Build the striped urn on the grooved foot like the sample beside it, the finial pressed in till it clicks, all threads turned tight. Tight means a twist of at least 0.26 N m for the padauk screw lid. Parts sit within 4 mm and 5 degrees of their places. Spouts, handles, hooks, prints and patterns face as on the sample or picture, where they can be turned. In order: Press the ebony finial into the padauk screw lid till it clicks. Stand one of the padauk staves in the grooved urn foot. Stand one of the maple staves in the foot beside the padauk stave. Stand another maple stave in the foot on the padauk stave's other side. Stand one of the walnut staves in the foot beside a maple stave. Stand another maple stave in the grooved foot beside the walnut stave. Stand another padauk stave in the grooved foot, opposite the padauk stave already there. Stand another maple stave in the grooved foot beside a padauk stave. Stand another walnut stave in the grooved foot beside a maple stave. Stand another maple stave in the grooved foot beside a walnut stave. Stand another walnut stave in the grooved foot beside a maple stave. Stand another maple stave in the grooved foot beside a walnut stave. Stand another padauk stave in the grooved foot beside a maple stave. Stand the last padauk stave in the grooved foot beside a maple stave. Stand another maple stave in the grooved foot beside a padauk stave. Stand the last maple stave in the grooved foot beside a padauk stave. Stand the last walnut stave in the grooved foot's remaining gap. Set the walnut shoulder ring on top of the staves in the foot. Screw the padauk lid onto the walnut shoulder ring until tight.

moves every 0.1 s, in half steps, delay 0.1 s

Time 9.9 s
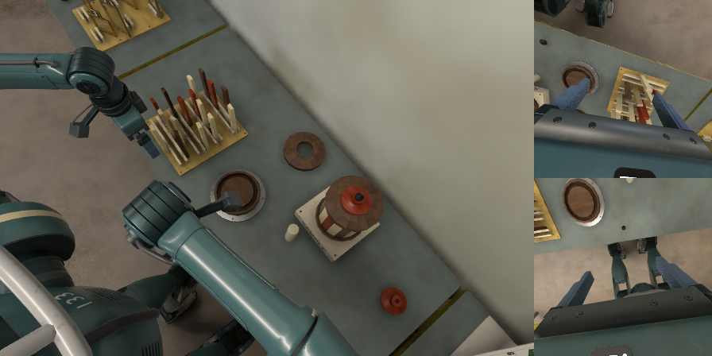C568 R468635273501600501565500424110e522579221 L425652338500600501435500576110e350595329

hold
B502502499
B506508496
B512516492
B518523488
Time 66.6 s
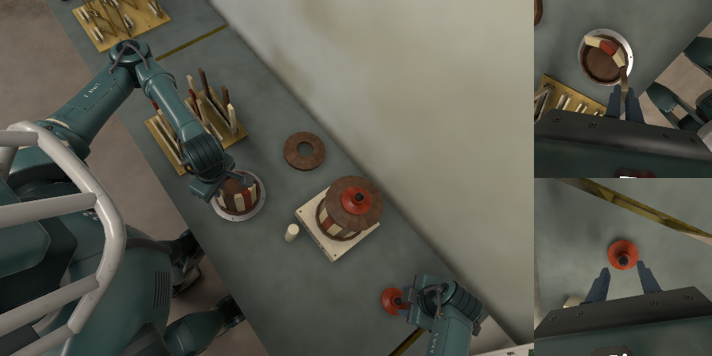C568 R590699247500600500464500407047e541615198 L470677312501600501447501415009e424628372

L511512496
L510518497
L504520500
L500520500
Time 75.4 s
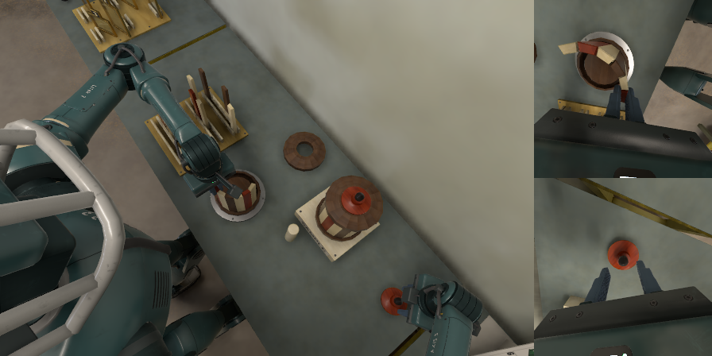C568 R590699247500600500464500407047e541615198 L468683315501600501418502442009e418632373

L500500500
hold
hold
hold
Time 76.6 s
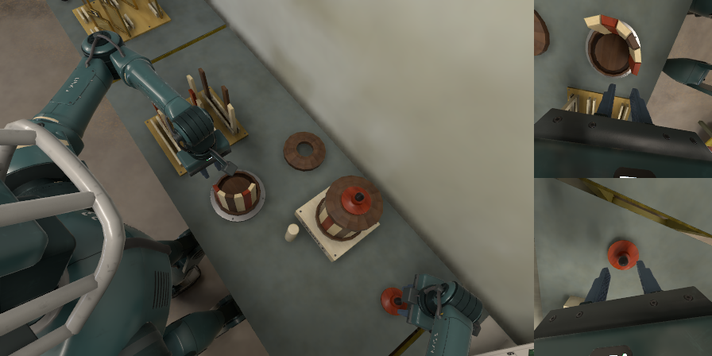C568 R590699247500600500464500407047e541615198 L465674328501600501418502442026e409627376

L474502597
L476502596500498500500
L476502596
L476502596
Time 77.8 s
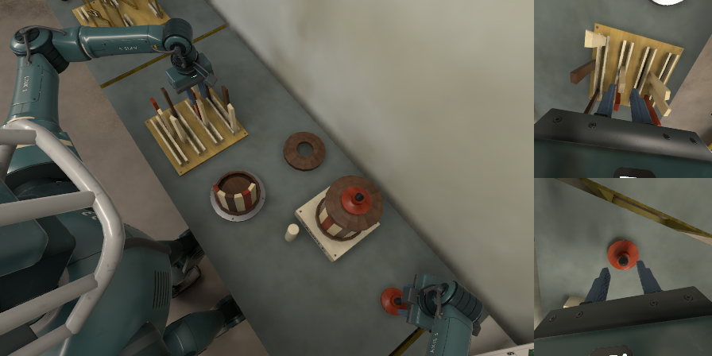C568 R590699247500600500464500407047e541615198 L450677385500600501419500442026e375623374

hold
hold
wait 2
L502500499
hold
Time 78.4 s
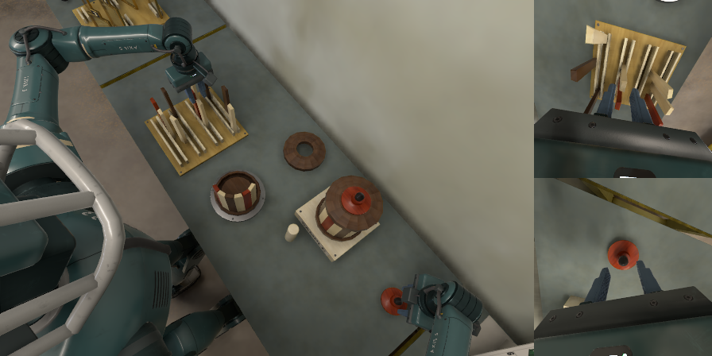C568 R590699247500600500464500407047e541615198 L450677386500600501419501442026e374623374

hold
hold
L500508500500498500500
L500518500e498494501
L500528500e500500500
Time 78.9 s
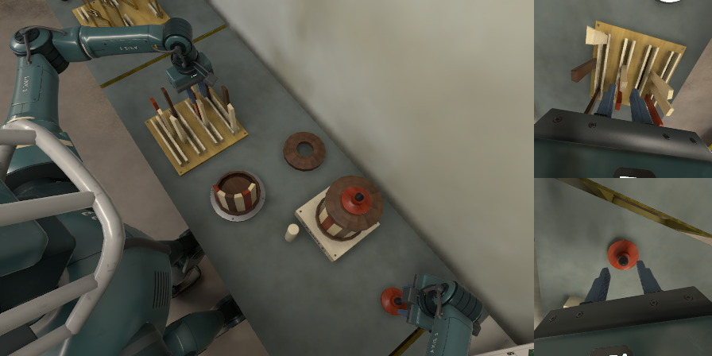C568 R590699247500600500464500407047e541615198 L450677386500600501419501441026e375623374

L498528501e500504500
L497528499
L500522500501500502474
L500514500
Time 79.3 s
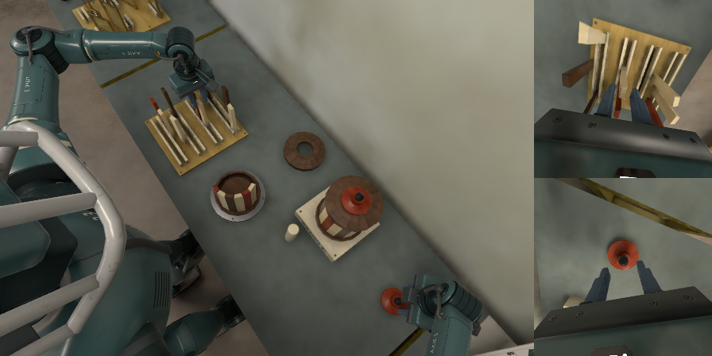C568 R590699247500600500464500407047e541615198 L450683386500600501419501441026e375623374

hold
L500502500
hold
hold
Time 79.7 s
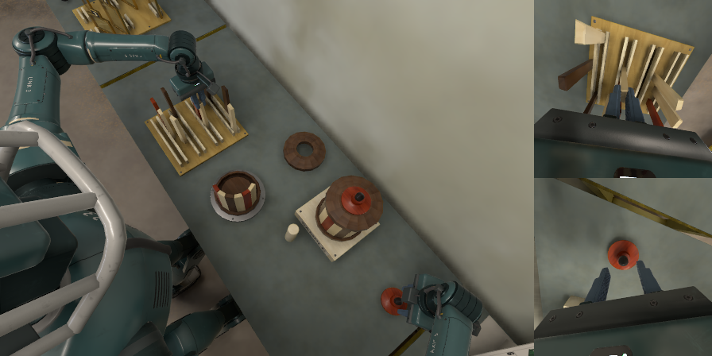C568 R590699247500600500464500407047e541615198 L450685386499600501419500441010e375623374

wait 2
L500484500
L499466498
L502452492
L506450478500504500500
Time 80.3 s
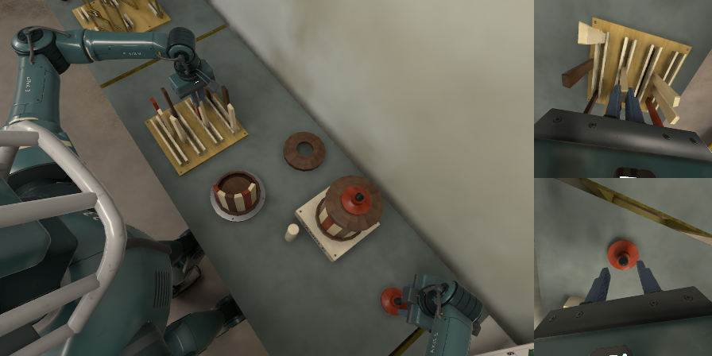C568 R590699247500600500464500407047e541615198 L450682385499600501419500441009e375623374

L514468450500512500500
L519488423500516500500
L523500410498518501500
L526502403497520499500
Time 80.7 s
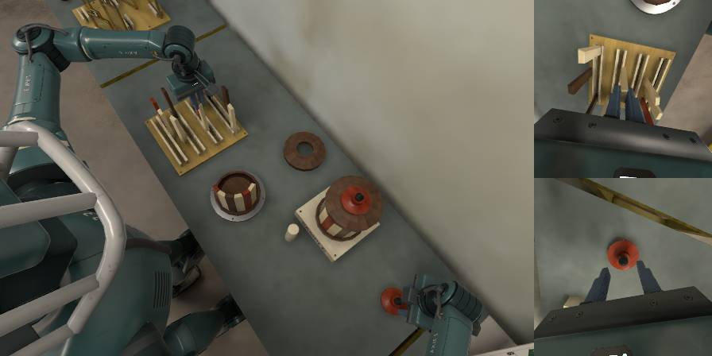C568 R590699247500600500464500407047e541615198 L452675375500600502415501447009e377622375

L525500401500522500500
L523500402500522500500
L526500403498520501500
L526502403498520501500
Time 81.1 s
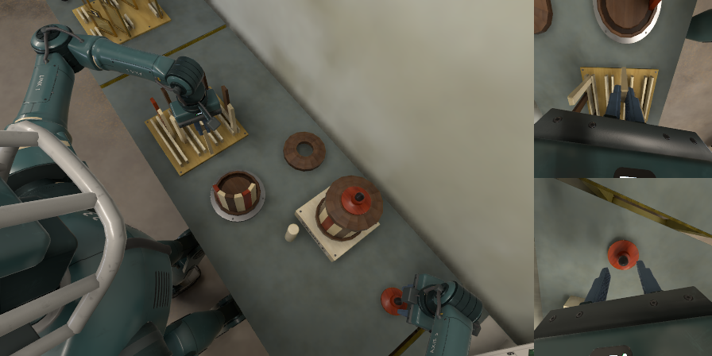C568 R590699247500600500464500407047e541615198 L458675353500600502408501461009e386624376

L524502407500520500500e574504503
L519502412499516498500
L514504429499510498500
L509506445498506501500
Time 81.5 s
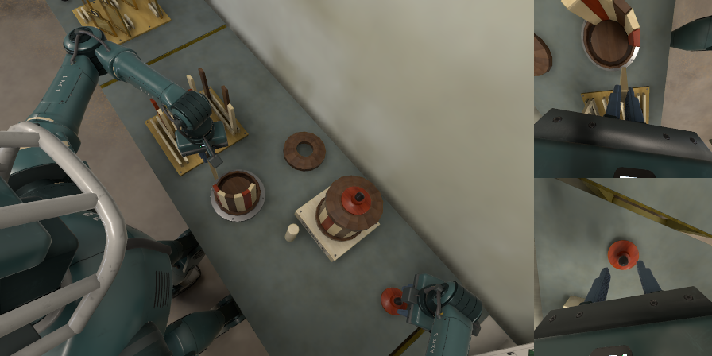C568 R590699247500600500464500407047e541615198 L463675333501600501403501475009e402625377

L506506459
L504506467500502500500
L500504481
hold
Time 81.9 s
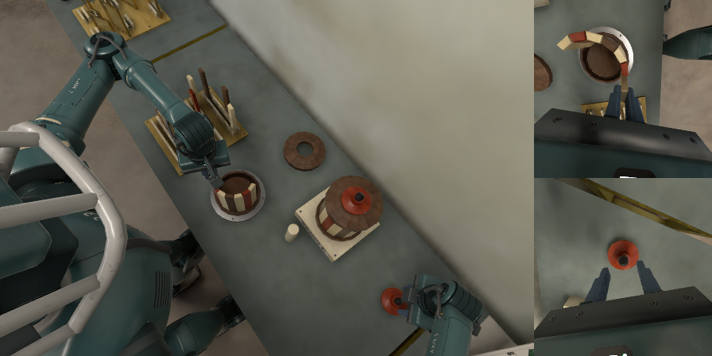C568 R590699247500600500464500407047e541615198 L464676323500600501403501478009e411627376

L500500500
hold
L502500499
L502504496
L506510494
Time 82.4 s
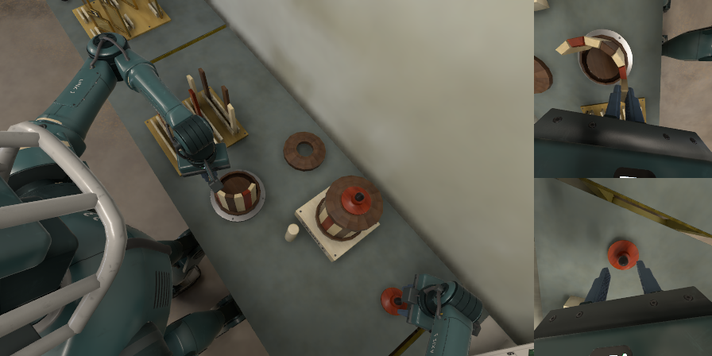C568 R590699247500600500464500407047e541615198 L465676322501600501402501478009e412627375

L506514494500498500500
L502514496
L501516497
L502516499
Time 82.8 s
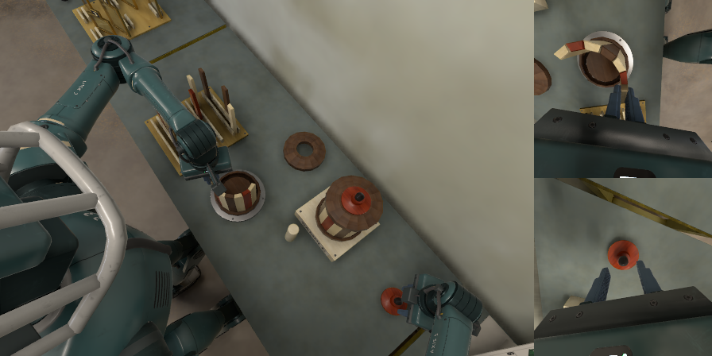C568 R590699247500600500464500407047e541615198 L465679321500600501403501477009e413629375

L502516499
L500514500
L500508500499500498500
hold
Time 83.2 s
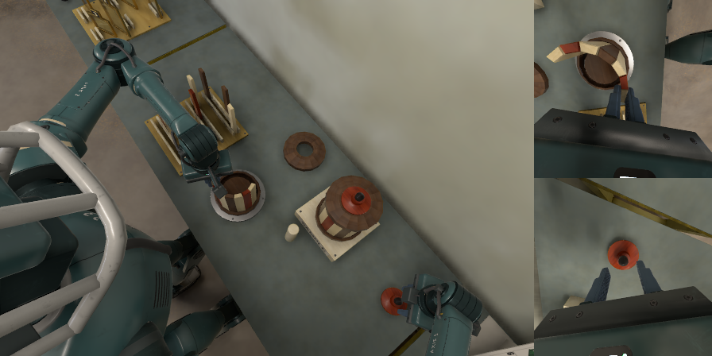C568 R590699247500600500464500407047e541615198 L466683320500600501403501477009e413631375

hold
L500502500500500500517
hold
hold
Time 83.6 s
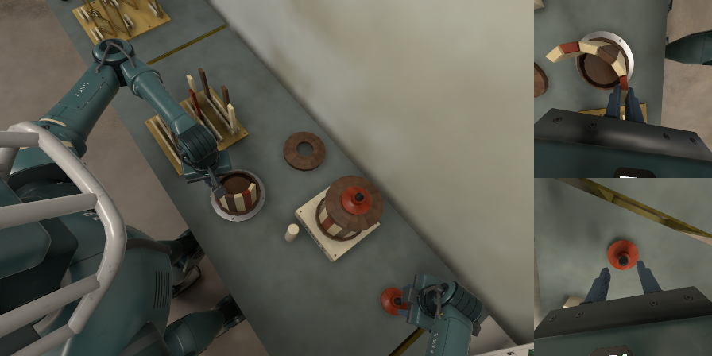C568 R590699247500600500464500407047e541615198 L465683320501600501403501477013e413631375

hold
L500496500
L500482500
L499466503
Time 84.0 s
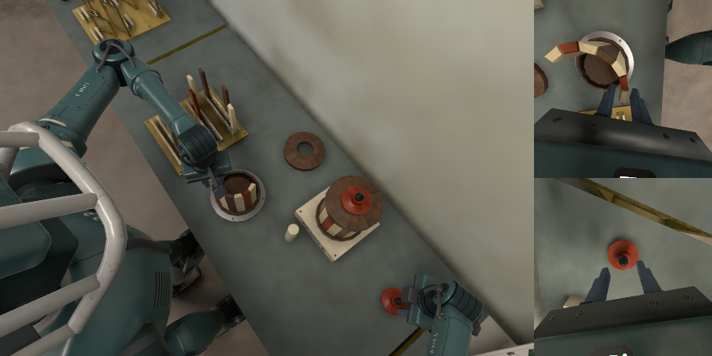C568 R590699247500600500464500407047e541615198 L466683320501600501403501477026e413631375

L492458514500498500500
L482460529500496500500
L467476554500492500500
L455494576500488500500
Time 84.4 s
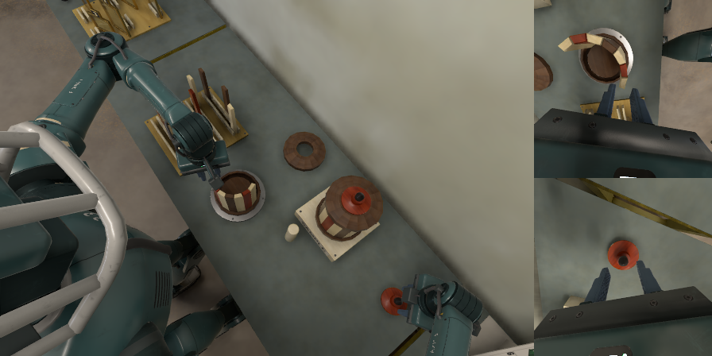C568 R590699247500600500464500407047e541615198 L464674324501600501403501475026e409627376

L447500587500488500500
L447502590500488500500
L447502590500486500500e390478484
L448502589500486500500
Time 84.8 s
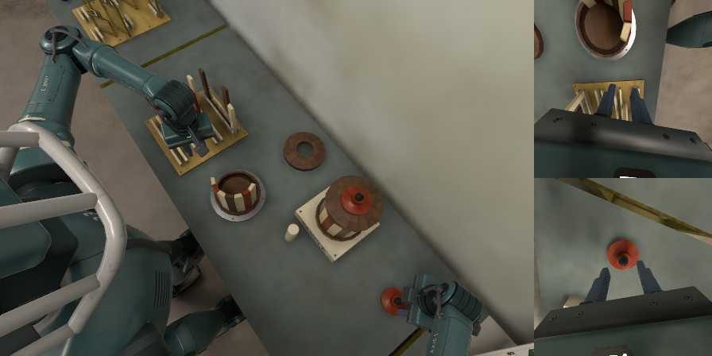C568 R590699247500600500464500407047e541615198 L453674342501600501406501467026e385624376

L448502589500486500500
L447502590500486500500
L448500589501486502500
L448502589501486502500
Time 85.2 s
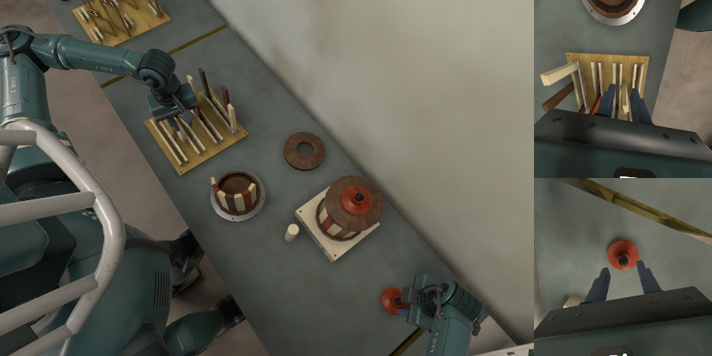C568 R590699247500600500464500407047e541615198 L441674362501600500410501457026e365620371

L448502589502488499500
L447502590502486499500
L452504584500488500500
L457506577501488502500
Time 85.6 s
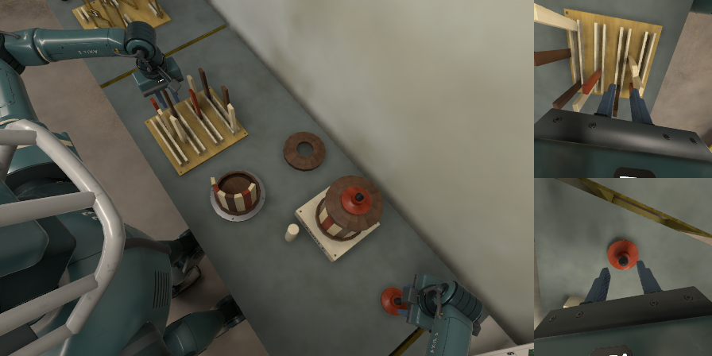C568 R590699247500600500464500407047e541615198 L429675382500600501415501448026e355617365

L468508556503490501500
L479510538502494499500
L488508519
hold
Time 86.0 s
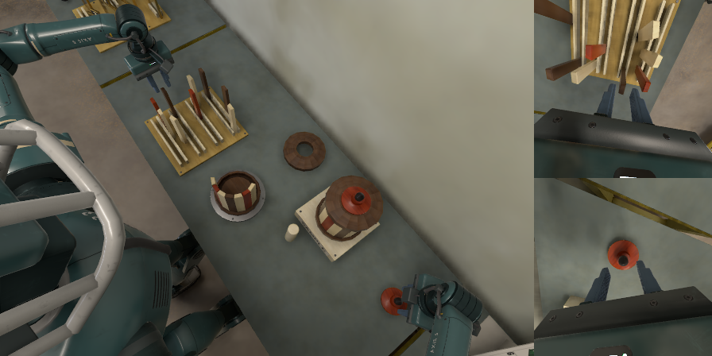C568 R590699247500600500464500407047e541615198 L422676395500600501418501442026e353617364

L500500500
hold
hold
L500508500
L500518500
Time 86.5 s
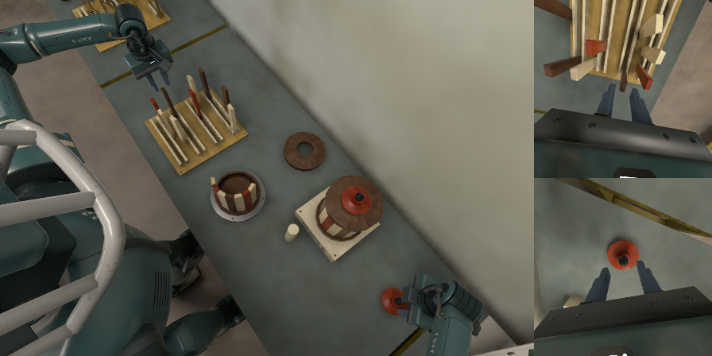C568 R590699247500600500464500407047e541615198 L421677396500600501418501442026e353616363

L500526500499500503500
L500530500
L501528502
L500522500500500500474
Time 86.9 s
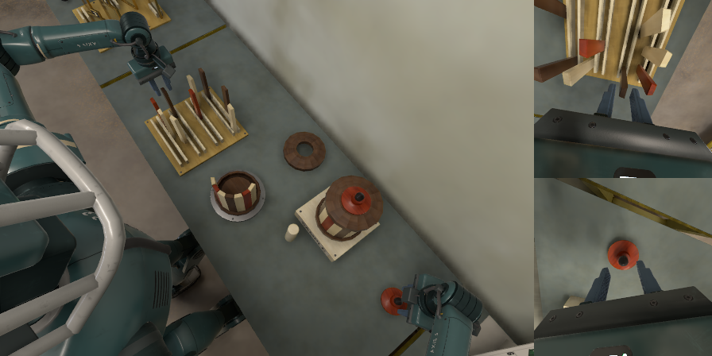C568 R590699247500600500464500407047e541615198 L421683396499600501418500442026e353617364

L500514500
hold
hold
hold
